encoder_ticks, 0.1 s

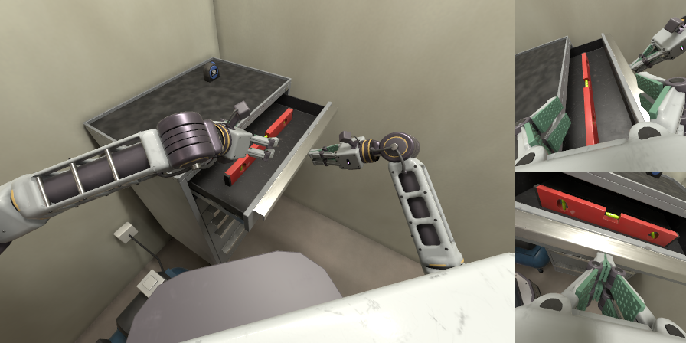R joints -8 28 19 123 -112 76 -38, 525 -312 913, 58 56 -59, 70 -71 1, 0. L joints 68 34 -72 127 -141 64 47, 509 -99 1044, 58 -59 -56, -71 -70 0, 112. Torso joints 314. Camera 100 -18 1396, 64 -14 -76, -22 -98 0
1952,2367,2259,3446,778,2916,1610,0,2817,2429,1229,3488,441,2776,2588,112,314

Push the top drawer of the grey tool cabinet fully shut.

2021,2356,2180,3409,732,2891,1639,0,2817,2455,1236,3518,455,2782,2588,112,314
